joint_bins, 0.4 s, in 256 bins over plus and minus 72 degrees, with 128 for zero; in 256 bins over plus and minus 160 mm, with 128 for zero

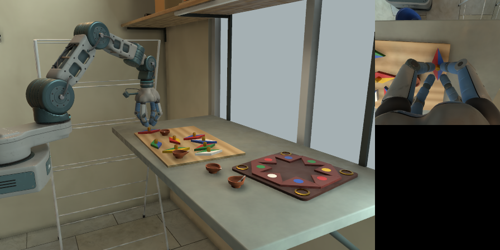R joints -32 1 36 83 1 61 -18, 592 312 59, 0 -1 -100, 68 73 0, 23, tips 0 -21 157, 22 0 158, 0 21 157, -21 0 157. Torso joints 584. Base. Camera 213 -996 368, 39 89 -23, 91 -40 -2

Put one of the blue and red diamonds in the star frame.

128 128 129 128 128 127 128 34 128 131 127 126 128 128 128 126 128 130 128 128 128 128 128 128
